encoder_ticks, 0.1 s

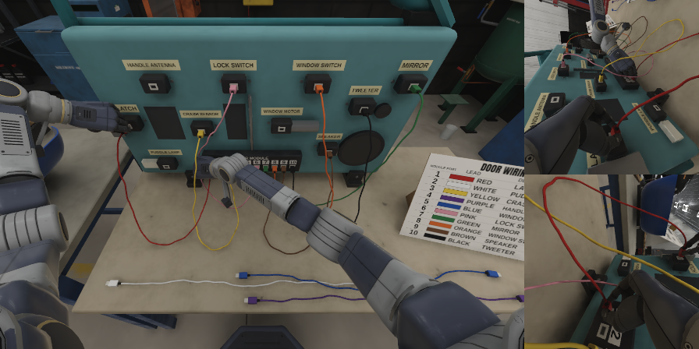R joints -18 56 -49 41 39 -31 -60, 644 194 133, 71 1 -70, -2 100 -1, 4, tips 16 32 124, 16 58 125, 7 45 63, -10 43 56, -22 42 51. L joints 44 72 -20 41 72 -94 -123, 646 428 318, 66 0 -75, 0 100 1, 4, tips 16 -33 124, 16 -59 125, 6 -45 63, -10 -43 56, -22 -41 51. Torso joints 592. Base. Head 0 48. Camera 111 2 711, 67 0 -74, 0 -100 0
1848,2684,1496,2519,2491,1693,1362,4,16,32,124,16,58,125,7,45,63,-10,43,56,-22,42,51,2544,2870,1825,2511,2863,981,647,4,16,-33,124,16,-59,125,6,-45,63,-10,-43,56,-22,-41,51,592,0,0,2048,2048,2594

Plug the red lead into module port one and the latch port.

1844,2697,1499,2488,2535,1702,1317,0,18,61,112,22,28,110,7,45,63,-10,43,56,-21,41,51,2534,2881,1824,2481,2861,994,631,0,18,-63,111,22,-30,111,6,-45,62,-10,-43,55,-21,-41,51,592,0,0,2048,2050,2594
